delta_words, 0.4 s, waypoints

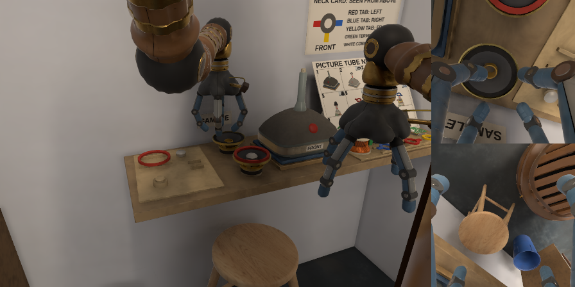R 322 342 579, 0 100 0, -92 0 -40, 195, tips 0 -110 179, 109 0 179, 0 109 179, -109 0 179. L 5 323 895, 0 100 0, -8 0 -100, 68, tips 0 43 179, 44 0 179, 0 -45 179, -44 0 179. Camera 1180, -1 39 92, 100 2 0

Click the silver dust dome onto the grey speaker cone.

R left 1 tipaway 0r500500500 L left 97 down 2 near 19 cw 12 close 5t500499500i496500500m500503500r503500500
